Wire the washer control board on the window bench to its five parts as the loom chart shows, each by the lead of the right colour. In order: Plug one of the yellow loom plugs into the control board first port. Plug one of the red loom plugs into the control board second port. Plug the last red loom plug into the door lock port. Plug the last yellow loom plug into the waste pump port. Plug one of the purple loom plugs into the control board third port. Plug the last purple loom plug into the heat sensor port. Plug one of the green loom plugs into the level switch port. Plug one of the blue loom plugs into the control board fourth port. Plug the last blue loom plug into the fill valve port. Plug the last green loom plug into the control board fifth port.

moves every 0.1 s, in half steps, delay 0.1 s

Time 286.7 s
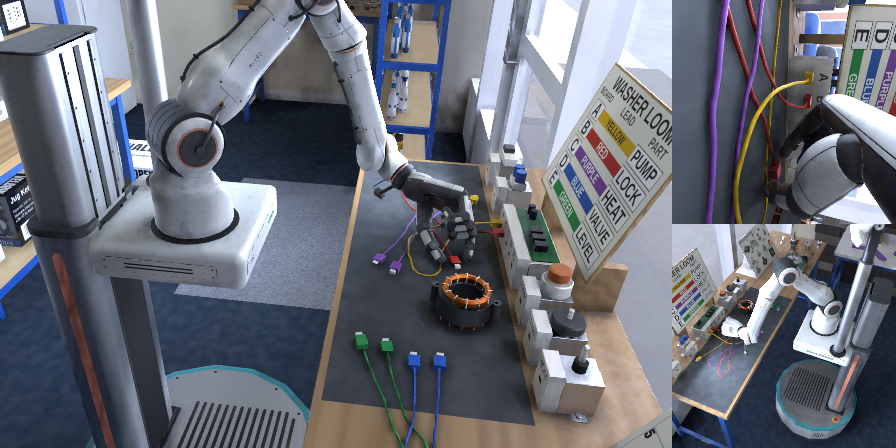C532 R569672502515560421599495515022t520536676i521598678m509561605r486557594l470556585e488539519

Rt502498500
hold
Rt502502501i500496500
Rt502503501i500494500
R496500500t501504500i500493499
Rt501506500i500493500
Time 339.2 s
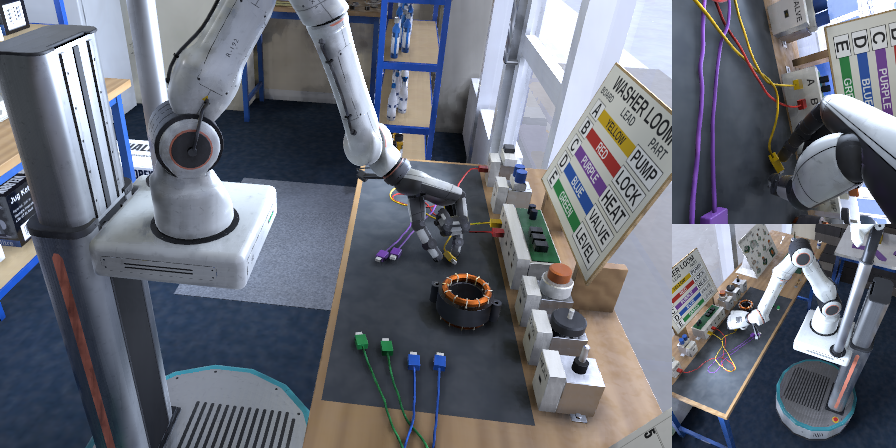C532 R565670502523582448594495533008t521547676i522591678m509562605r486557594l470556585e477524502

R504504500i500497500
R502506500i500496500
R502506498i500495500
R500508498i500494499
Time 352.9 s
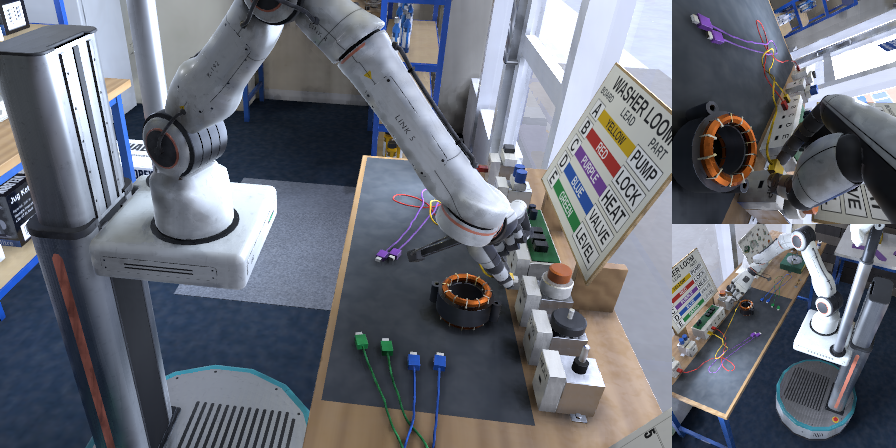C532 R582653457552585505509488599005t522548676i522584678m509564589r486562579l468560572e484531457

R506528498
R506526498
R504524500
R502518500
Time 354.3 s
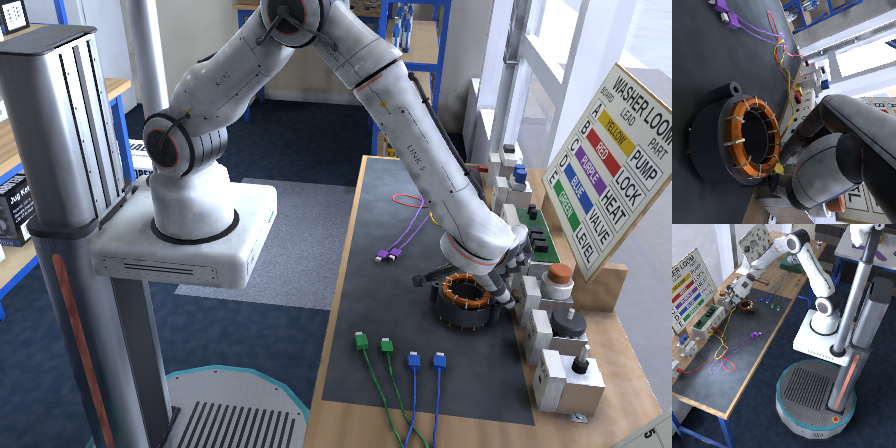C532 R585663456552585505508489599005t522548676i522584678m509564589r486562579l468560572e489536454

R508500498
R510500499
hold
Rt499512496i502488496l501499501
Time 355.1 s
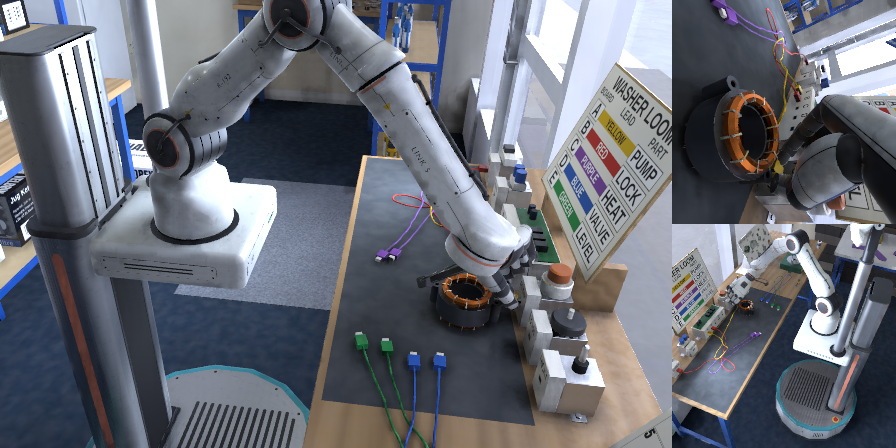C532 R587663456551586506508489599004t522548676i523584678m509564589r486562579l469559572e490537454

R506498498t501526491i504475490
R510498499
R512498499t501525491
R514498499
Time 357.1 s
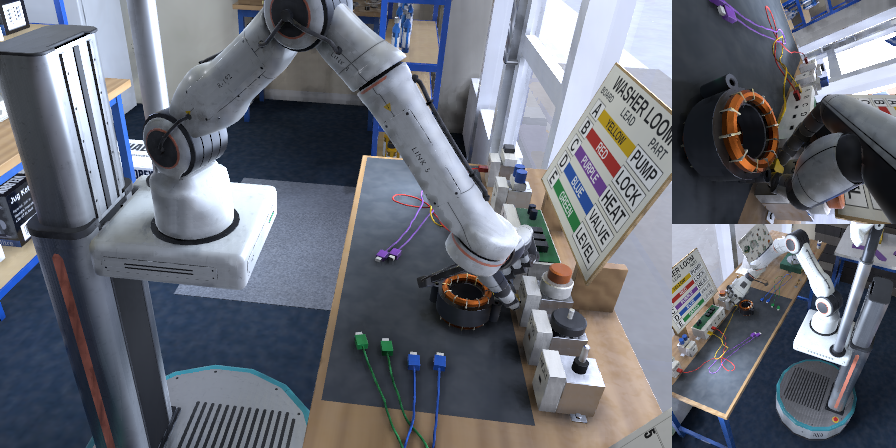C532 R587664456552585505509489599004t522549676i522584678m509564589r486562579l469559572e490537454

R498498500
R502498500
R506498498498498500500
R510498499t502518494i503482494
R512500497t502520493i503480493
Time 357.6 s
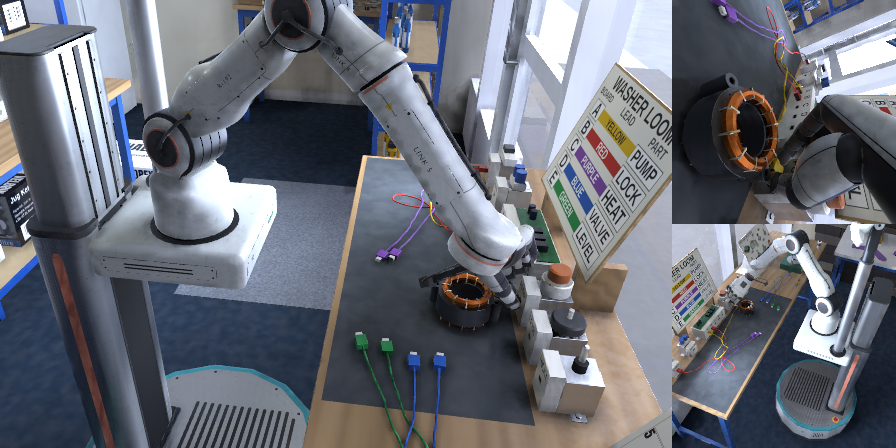C532 R588663456551586505508489599004t524549676i522584678m509564589r486562579l469559572e491538454

R514500497t502523492i504477491
R516500497t501525491i504475490
R520500495
R522500495t499524491
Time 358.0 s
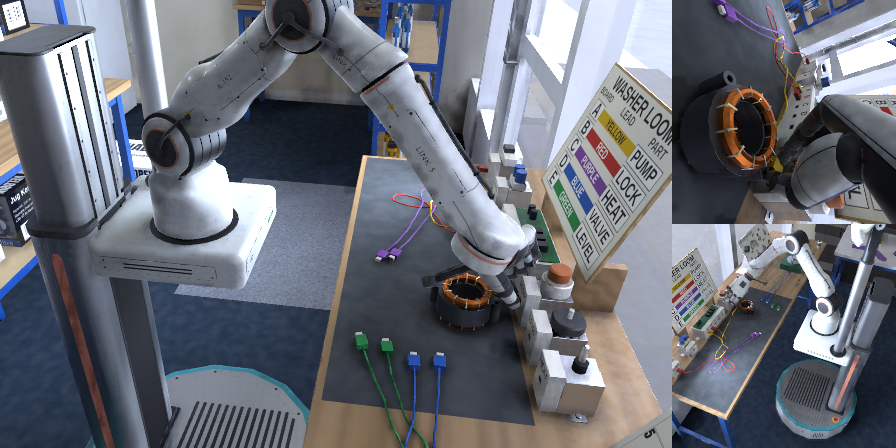C532 R588663456551586505508489599003t526550676i522584678m509564589r486562579l469559572e491539454

R524500495
R500500500500500500500
R500500500500502498500
hold
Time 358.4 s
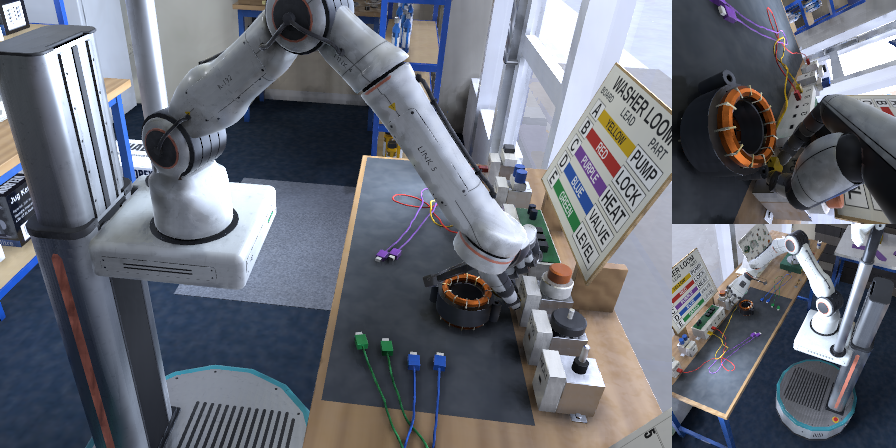C532 R588664456551586505507490599003t525550676i522584678m509564589r486562579l469559572e491538454

hold
R504500498
hold
R502500498
R498498500500502498500
R494498500t500517495i503481494
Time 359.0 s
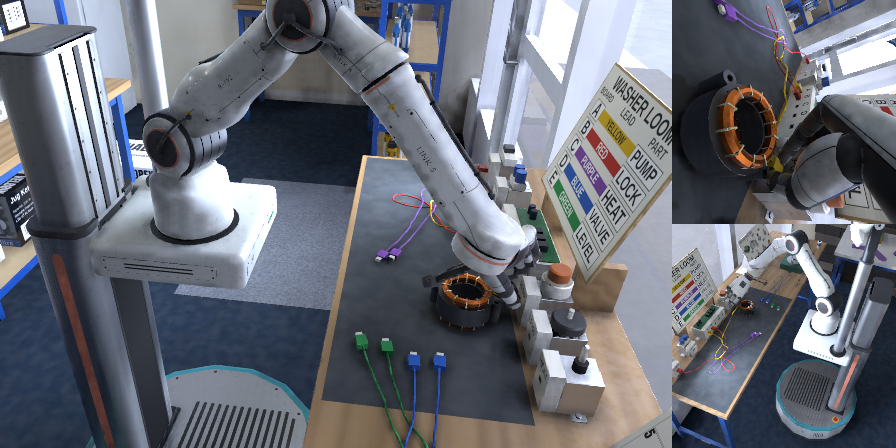C532 R588663456551586505508489599003t525550676i522585678m509564589r486562579l469559572e491538454

R494496500t500505499i501495499
Rt501499500i500501500
Rt501499500
hold
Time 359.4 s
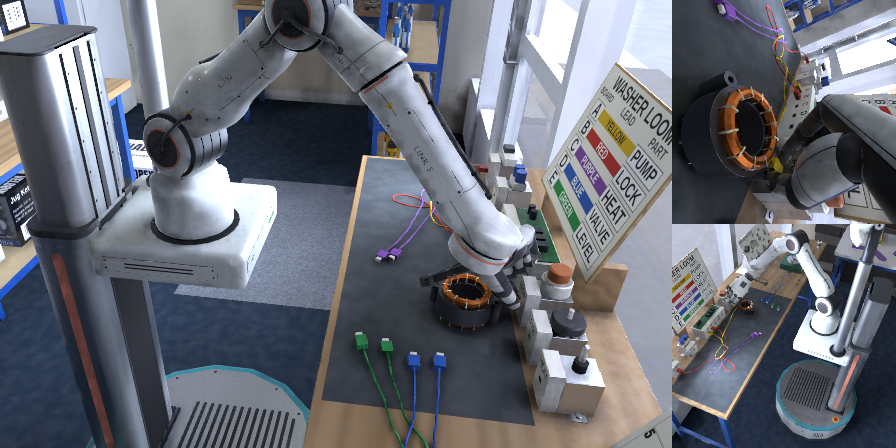C532 R588663456552585505509489599006t524548676i522587678m509564589r486562579l469559572e490538454

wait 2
Rt500501499
hold
R496498502i500498499
R494498502498502502500
R494498504496504502500
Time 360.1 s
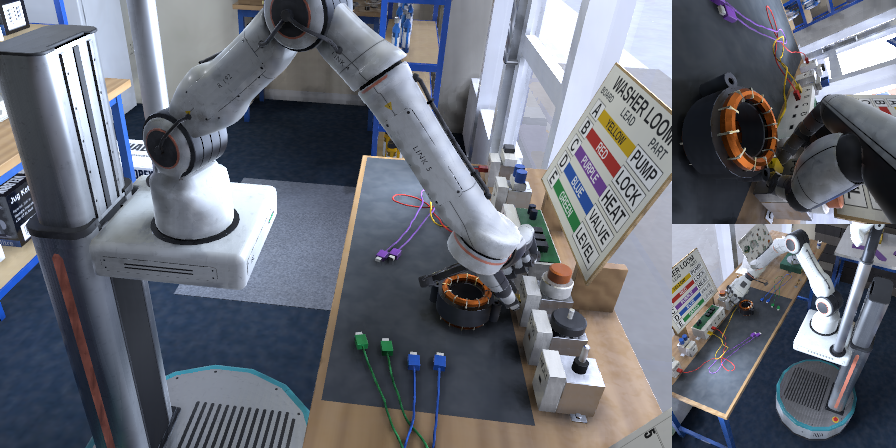C532 R587663456551586504509490599007t525548675i522587678m509564589r486562579l469559572e490537454

R494498504496504502500
R492500504496504504500t501501500
R492500504494504504500
R494498502i500498499
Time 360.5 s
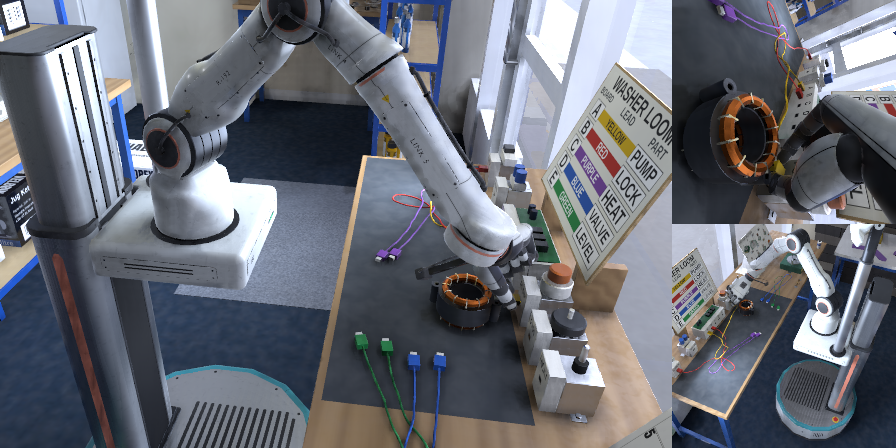C532 R586664456549587499513494599007t525548676i522587678m509564589r486562579l469559572e489535456

Rr501500500l499500500
hold
Rt497499501i499500500m499497517r500495515l502496512
Rt497502499i501496499m499497515r499496513l503497511
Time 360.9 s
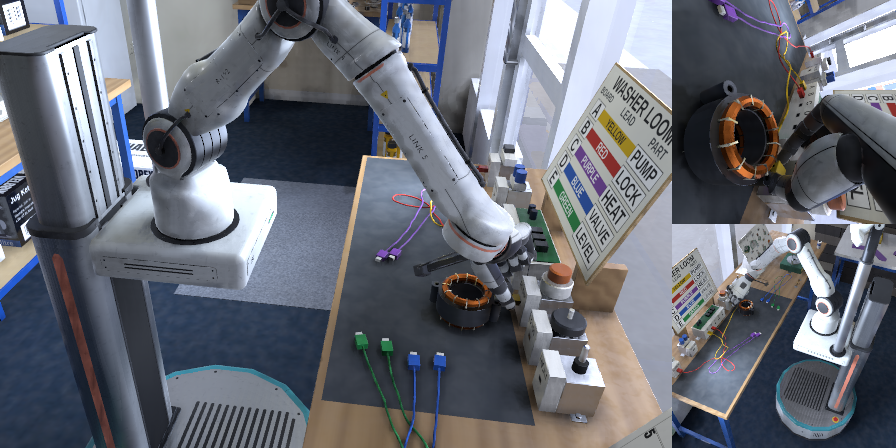C532 R586663456549587499513494599006t524547676i522587677m509563592r487560582l468558575e488535457

Rt498507498i501492498m500499507r499498506l502499505
Rt499508498i501491498m500500495r500500496l501501496
R496498500t500505499i501494499m500500495r500500496l501501496
Rt500501500i500498500m500500496r500501496l501501497
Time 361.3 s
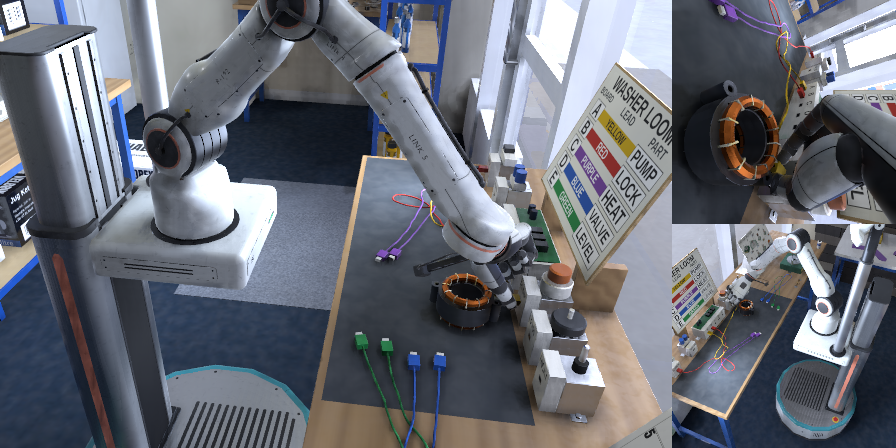C532 R586663456549587499513494599004t522548676i522585677m509561598r486557587l470557578e488535457

Rt500499500i500500499m500501497r500501497l500501497
Rt501500500r500501498l500501499
Rt500502500i500498500m500501500
Rt500505499i500496500m500500501r500501501l500499501
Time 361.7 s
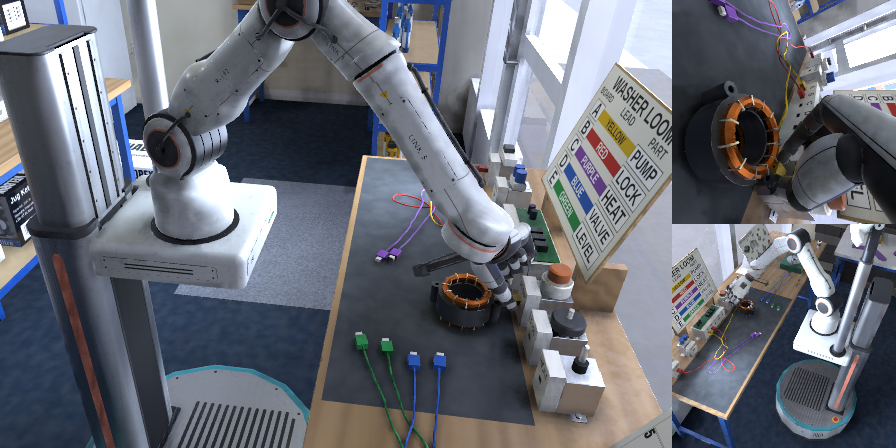C532 R586663456549587499513494599006t522547676i522586677m509562595r486558585l470558576e488535457

Rt501508498i501492498m500500499r500501499
Rt501510497i501489497m500501497r499501497l500501498
Rm500501496r499501496l501501497
Rt501510497m500501496r500501496l501501497
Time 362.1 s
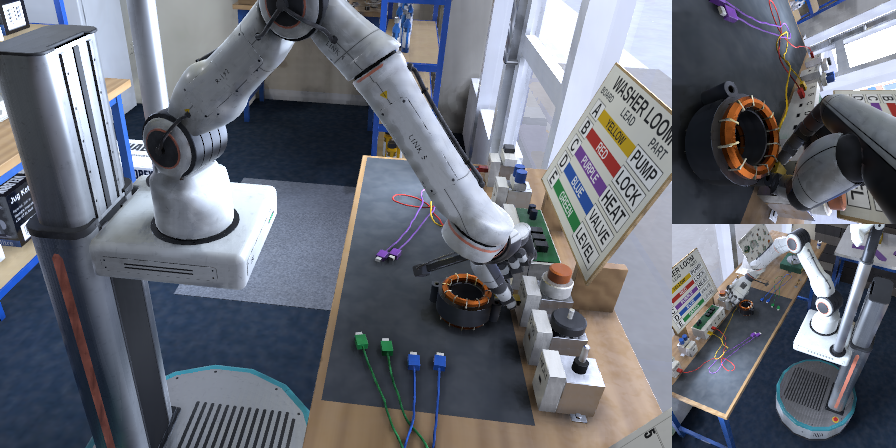C532 R586663456549587499513494599004t522549676i522585678m509563593r485560582l469558575e488535457

Ri502490497r500501497l500501498
Rm500500498r500501498
Rl500501499
R502500500
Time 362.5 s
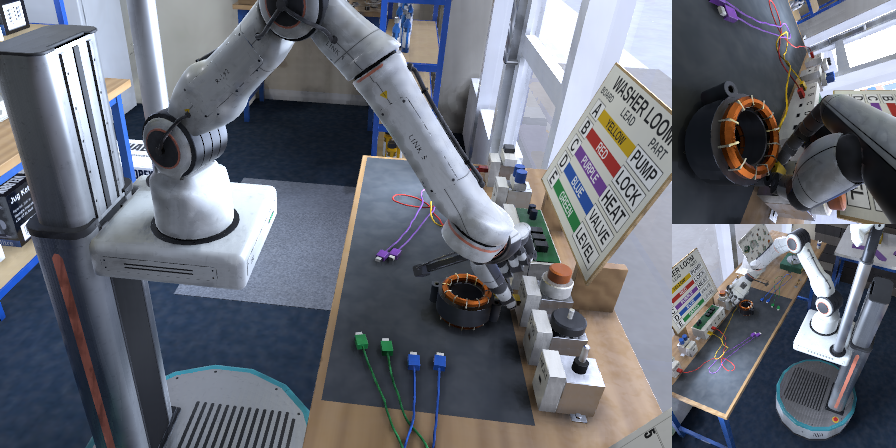C532 R586663456549587499513494599004t522549676i523585678m509564590r486561580l469559573e488535457

R506500500
R510500499
R512500499t501513497i501487496
R514500497t501515496i502485495
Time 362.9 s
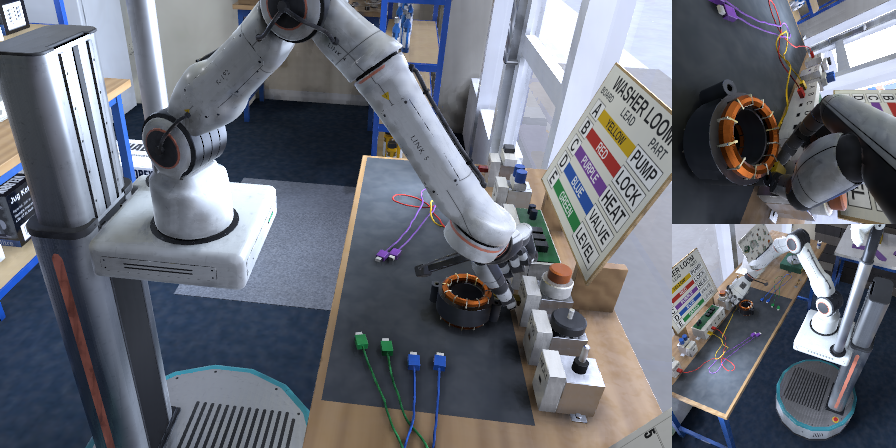C532 R587664456549587499513494599004t523549676i523585678m509564590r486561580l469560572e489536456

R510498499t501518495i503482494
R514498497t500521493i503480493
R516500497t500523492i503477492
R518500497t499524491i503476490
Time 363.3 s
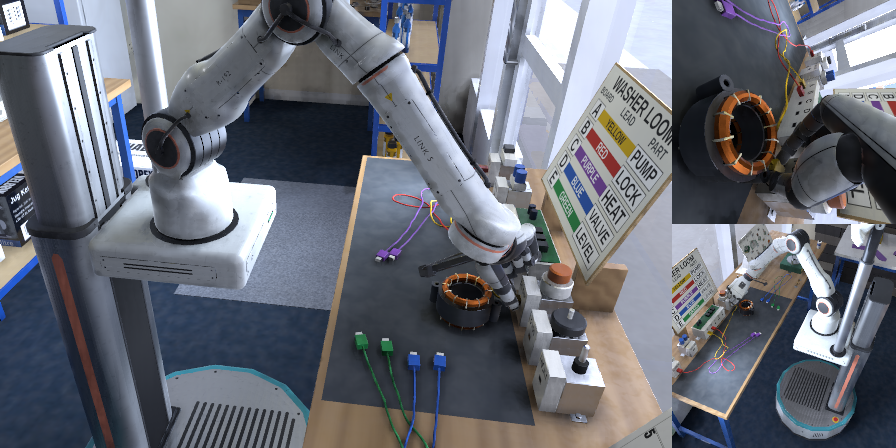C532 R588664456549587499512494599003t525550676i523584678m509564589r486561580l469560572e490536456

R522500497
R524500497i504476491
R498500500
hold
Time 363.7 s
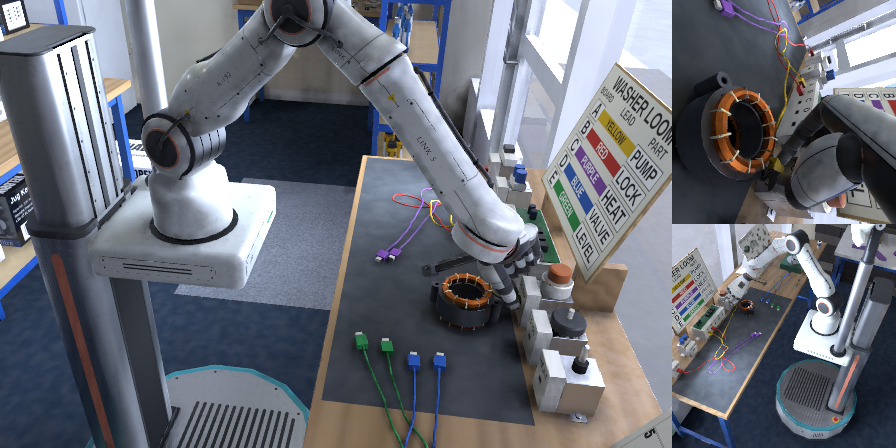C532 R588664456549587499513495599003t525549676i522584677m509564589r486561580l469560572e490536456

R500500500500500500500
hold
hold
hold
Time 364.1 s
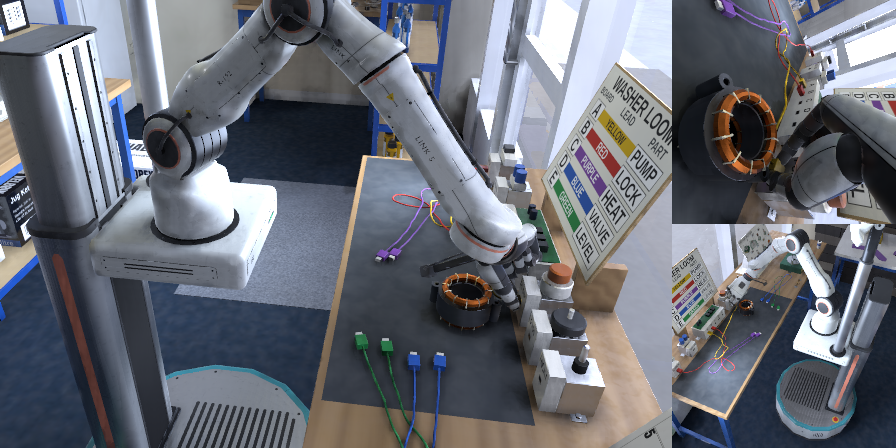C532 R588664456549587499512495599003t525550676i522584677m509564589r486561580l469560572e490536456

R496498502
R494498502
R494498502t501521493i504478492m500501499r500501499
Rt501522492i504477491
Rt501524492i504476491
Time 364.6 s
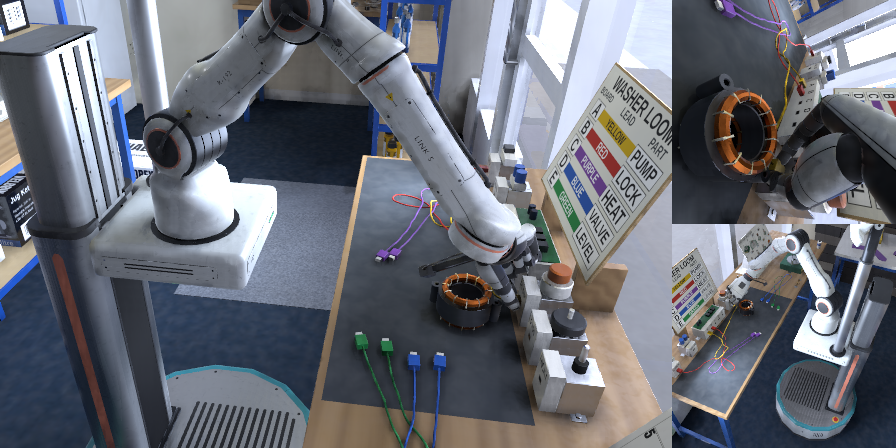C532 R588664456549587498513495599004t525550676i522585677m510565589r486561579l469560572e490536456

R494498502500500500500
Rt501518494i503481493
R494496502t500506498i501494498
Rt500499500i500501500
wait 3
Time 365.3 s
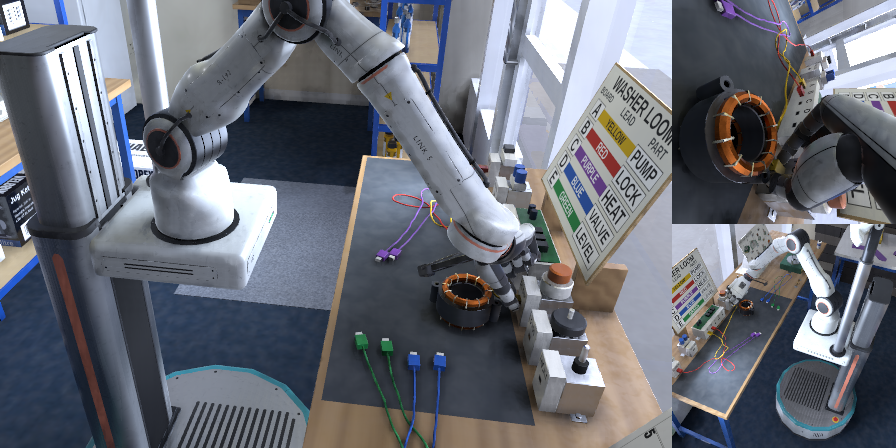C532 R587664456549587499513495599007t524547676i522586678m510565589r486561579l469560572e489535457

hold
R492484502
R482470505
R471456510500506498500t501502499
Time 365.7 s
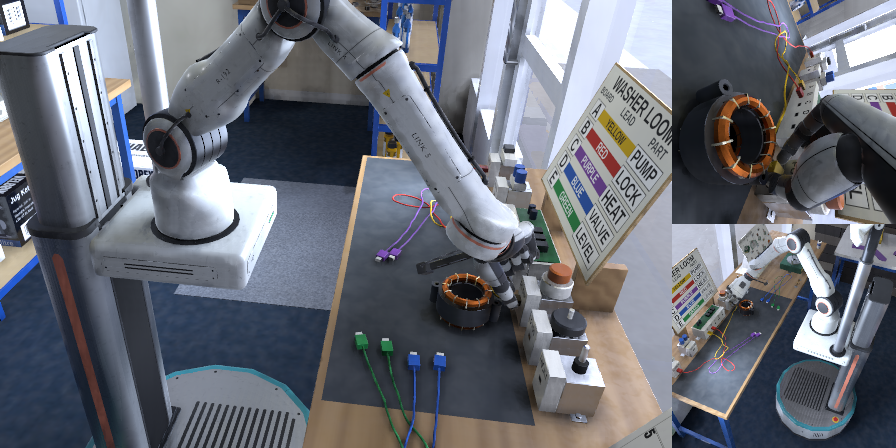C532 R586661457549587498513495599006t524548676i522586678m510564589r486561579l469560572e487533458

R465454520500512496500t499497500i499502500m500498504r500498503l501498503
R464456528499522490500t498490500i499509500m500500506r500499505l501497504
R466466534497530488500t497485501i499513500m499498511r500496506l501497508
R468476536497532488500m499500507r500498508l500499505
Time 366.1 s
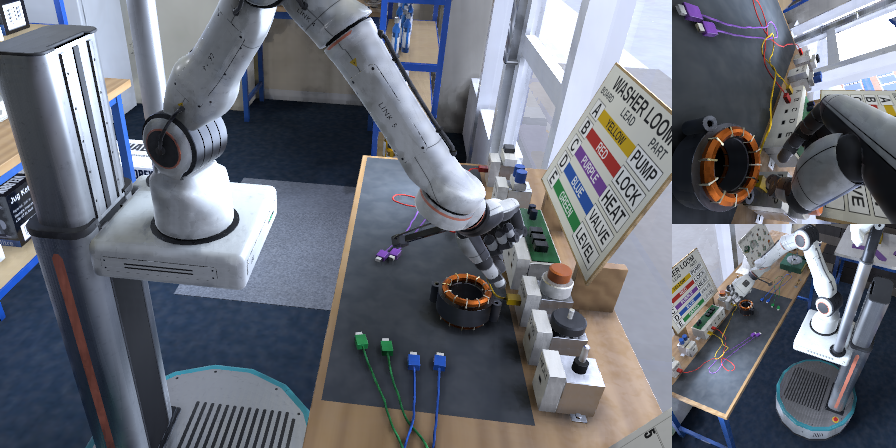C532 R579652462553584489528494596018t523539676i521594678m509563595r486559584l469556577e474522465

R472484538495532488500i500506500m499501505r500500506l500499504
R474488537495532488500m500500503r500501505l501500502
R476490535495532490500m500500503r500500503l501500502
R480494531494528492500m500500503r500500503l501500502
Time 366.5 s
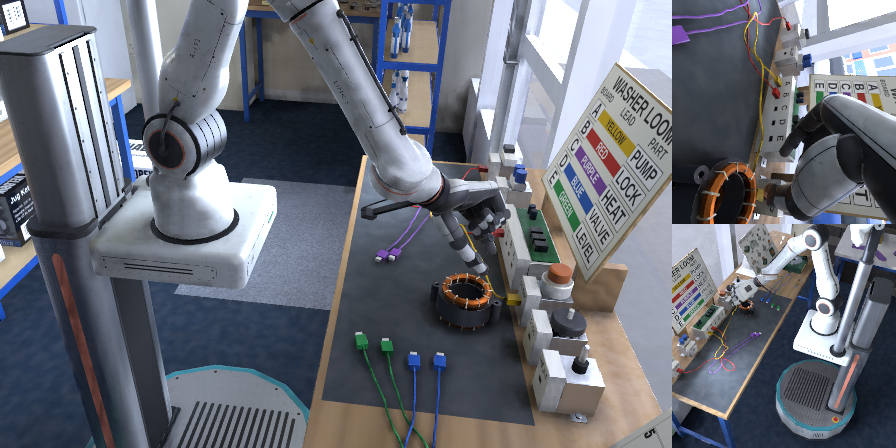C532 R574649468556579473551494586027t522533677i522600678m509563601r486558591l470556582e463516475

R482496529494524492500m500500503r500499502l500500503
R485496525494522492500
R487496521494520494500m500499502
R489498519496518496500
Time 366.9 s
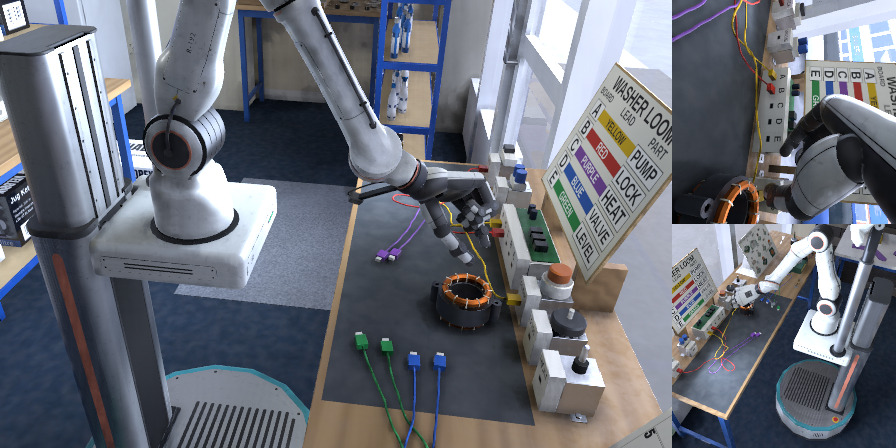C532 R570648473553575460565495576027t522533677i522601678m509562604r486557594l469556584e458514480

R491498518496518496500
R489498517496518496500m500500501
R491496518496516496500
R491496516496516496500
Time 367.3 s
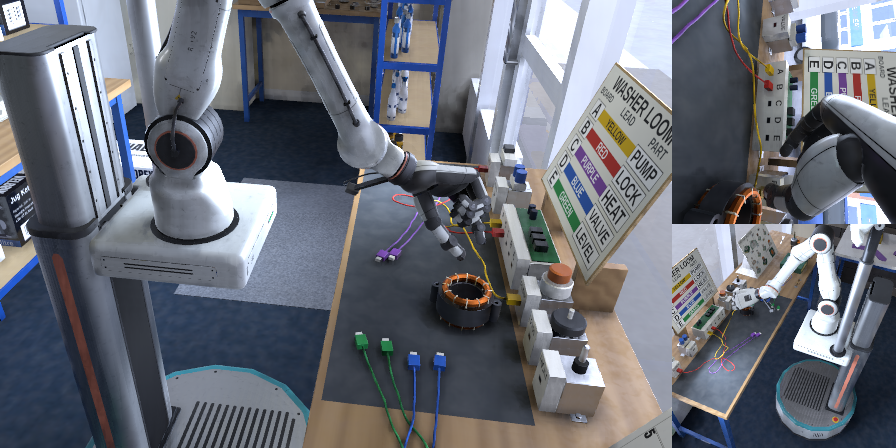C532 R568648477549572451574494567027t522533677i522601678m509562605r486557593l469556584e457514484

R491498516496518496500
R491498518496518496500
R489498519494520496500
R489498521494524498500
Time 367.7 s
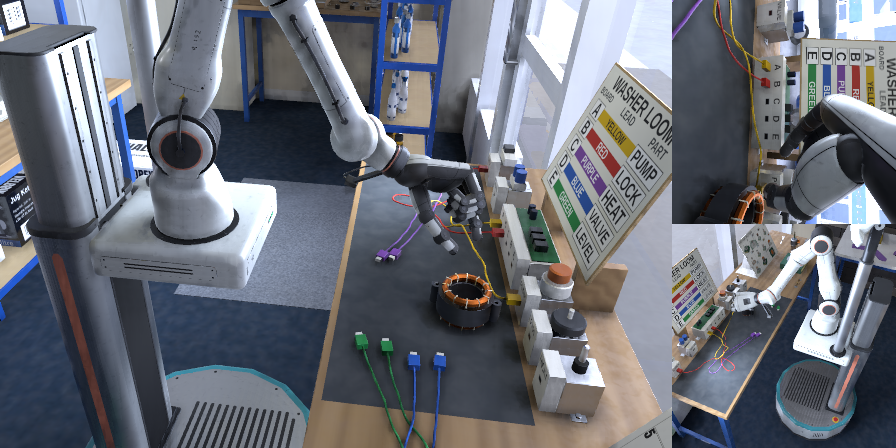C532 R566647481544569443583494556027t522533677i522601678m509562605r486557593l469556584e457514487

R489500523494528498500
R487500525494530498500
R484500527494532498500
R486500529494534498500
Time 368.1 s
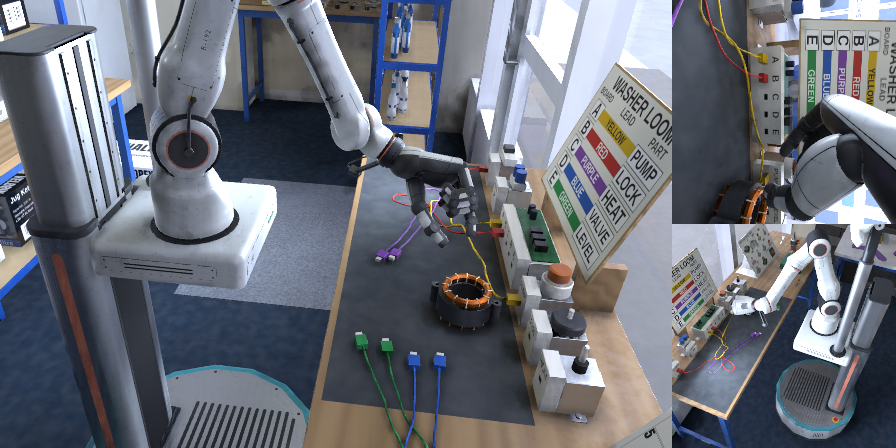C532 R563647486531567432593494537027t522533677i522601678m509562605r486557593l469556584e461515494

R486500531494534500500
R486500533494536500500
R484500533496538500500
R484500533498538500500
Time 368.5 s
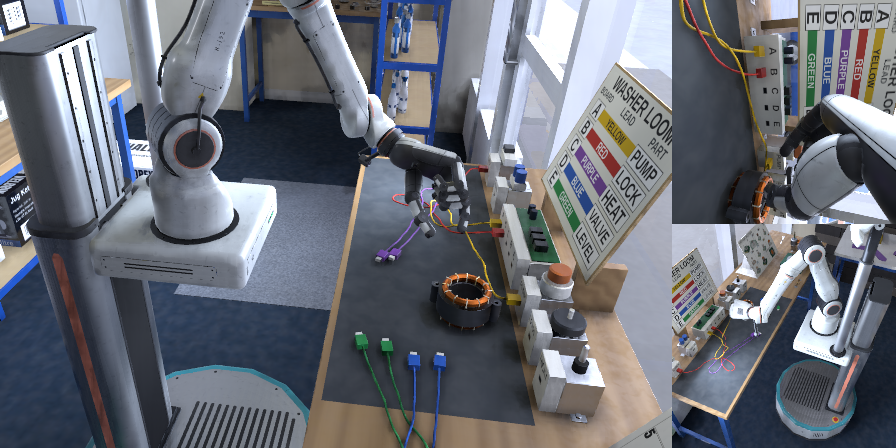C532 R558647492512564424599494511027t522533677i522601678m509562605r486557593l469556584e467519503

R486500531498536500500
R484502533498536502500
R484502533498538502500
R484502533498538500500
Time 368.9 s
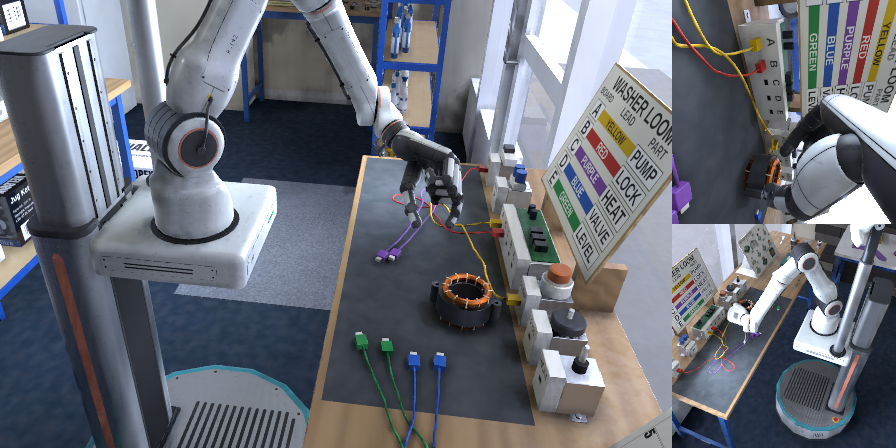C532 R553648501488564424598494480027t522533677i522601678m509562605r486557593l469556584e473525512

R482504537500538500500
R478506539500538500500
R476510541500536500500
R474516539500528500500
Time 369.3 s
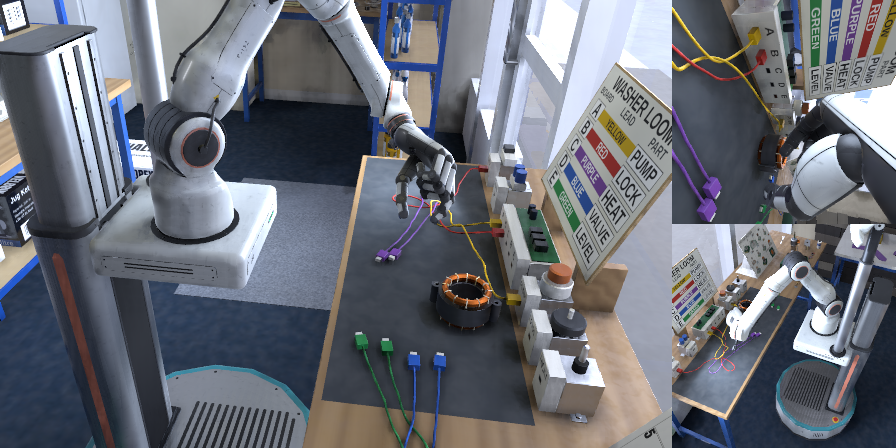C532 R547650509471564429590494458027t522533677i522601678m509562605r486557593l469556584e478532520

R474522533500516500500
R481526517500508500500
R488524503
R494514498
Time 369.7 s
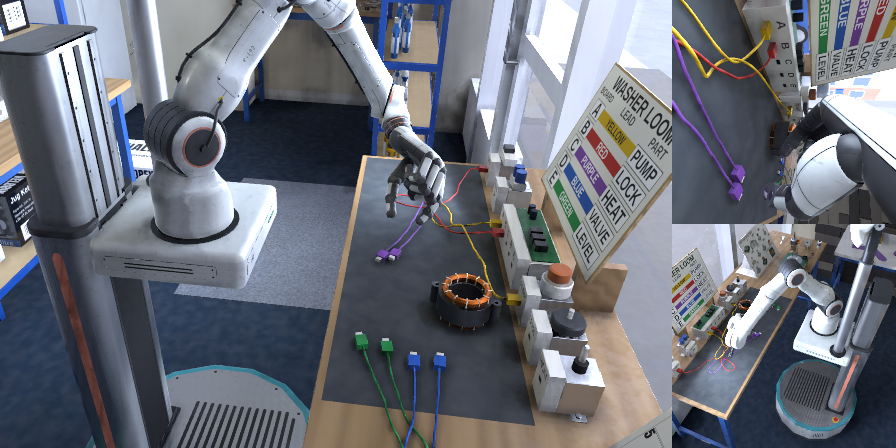C532 R543655514465564431587494451027t522533677i522601678m509562605r486557593l469556584e481536525

hold
hold
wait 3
R500498496
hold
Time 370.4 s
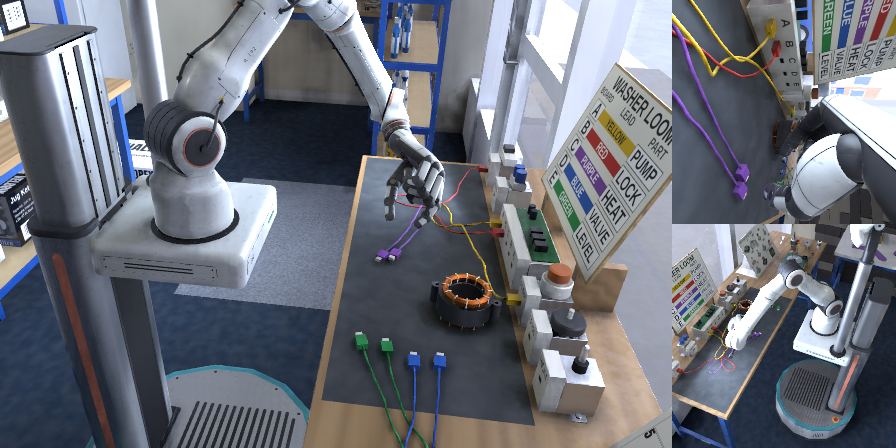C532 R543656513465564432587494451027t522533677i522601678m509562605r486557593l469556584e481536525

hold
hold
R510520497500504500500
R522542493500506500500
R527550491
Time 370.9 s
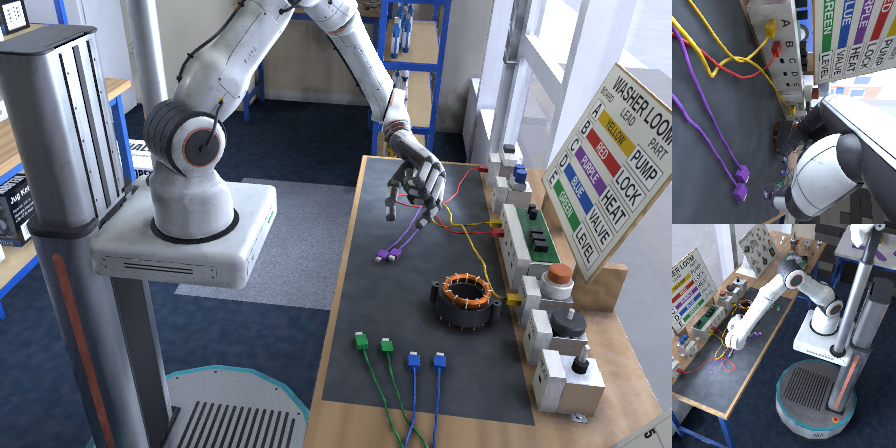C532 R544659513464564432586494449027t522533677i522601678m509562605r486557593l469556584e485540526

R523544491500502500500
R514538493
R508532492
R502522494
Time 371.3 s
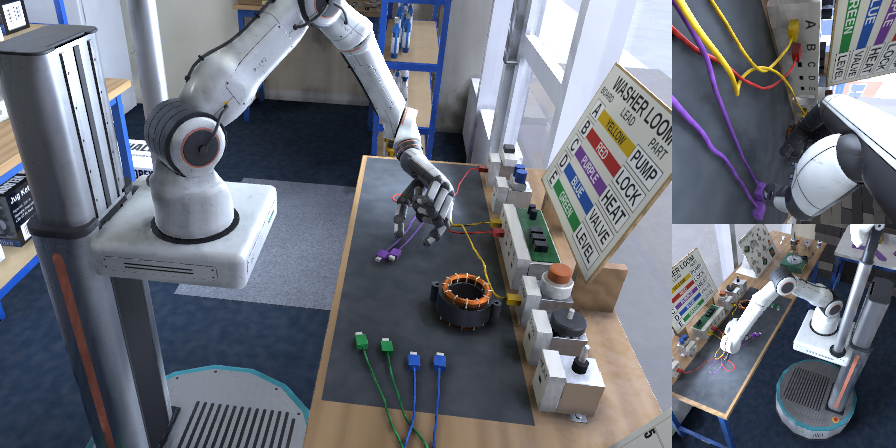C532 R549668512462563433585495447027t522533677i522601678m509562605r486557593l469556584e490547528

R498516496
R492508498
R488504499
R482500501
